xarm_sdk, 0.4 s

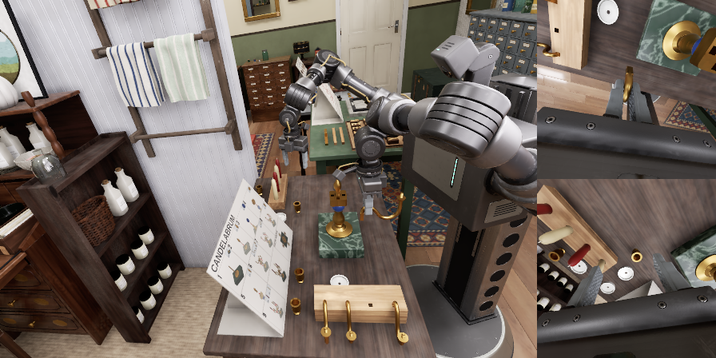R 499 -339 203, 0 0 -100, -73 68 0, 76. L 393 69 231, 1 3 -100, -28 -96 -3, 11. Base. Camera 728 692 780, -9 -85 -51, -97 19 -15
right.set_servo_cartesian([499.3, -339.3, 202.9, 179.9, 0.0, -133.0])
right.set_gripper_position(588)
left.set_servo_cartesian([393.3, 69.3, 231.1, -178.4, 0.1, -16.2])
left.set_gripper_position(82)
base.move(0.0, 0.0, 0.0)

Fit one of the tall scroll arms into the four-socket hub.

right.set_servo_cartesian([498.9, -339.4, 203.1, 179.9, 0.1, -133.0])
left.set_servo_cartesian([379.1, -28.5, 268.1, -178.5, -1.4, 21.6])
left.set_gripper_position(0)
